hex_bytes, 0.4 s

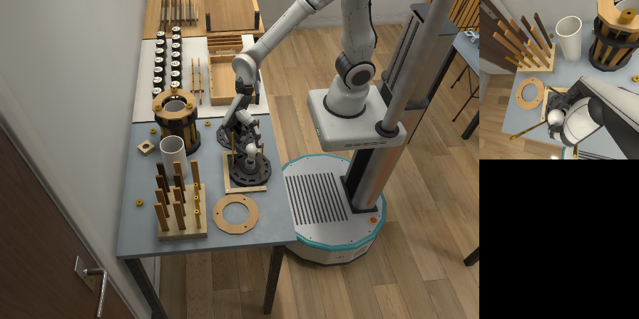R 40 994 876, 49 61 -62, -78 62 -1, 24, tips 21 34 177, 21 97 178, 9 64 89, -14 61 79, -31 59 72. Base. Camera 1950, 0 77 64, 100 0 0

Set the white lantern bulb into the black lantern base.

7E482581A8117FF7FDEE8800800800800800800800800800800800800800800800800800800
